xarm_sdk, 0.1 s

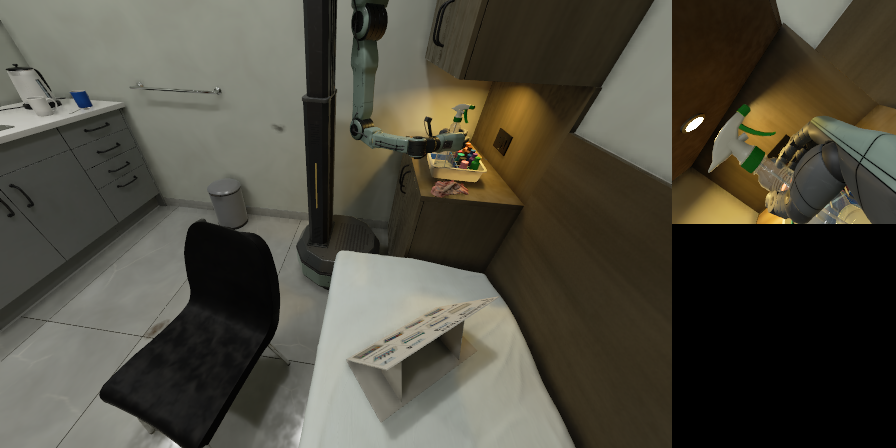R 517 -63 1024, 28 96 -1, 96 -28 1, 36, tips 20 22 148, 28 77 150, 5 78 150, -16 81 145. Base. Camera 164 -1278 1375, -11 78 -62, 99 17 3
arm.set_servo_cartesian([517.1, -63.1, 1024.3, 152.0, -89.3, 101.8])
arm.set_gripper_position(262)
arm.move_thumb(20.2, 22.4, 148.4)
arm.move_index(27.7, 76.5, 150.3)
arm.move_middle(5.0, 77.6, 150.4)
arm.move_ring(-16.1, 81.4, 145.1)
base.move(0.0, 0.0, 0.0)

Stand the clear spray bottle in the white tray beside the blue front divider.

arm.set_servo_cartesian([516.5, -64.1, 1024.3, 152.9, -89.3, 101.0])
arm.set_gripper_position(341)
arm.move_thumb(20.2, 16.8, 148.5)
arm.move_index(27.7, 86.0, 149.8)
arm.move_middle(5.0, 86.6, 149.9)
arm.move_ring(-16.1, 87.9, 145.1)
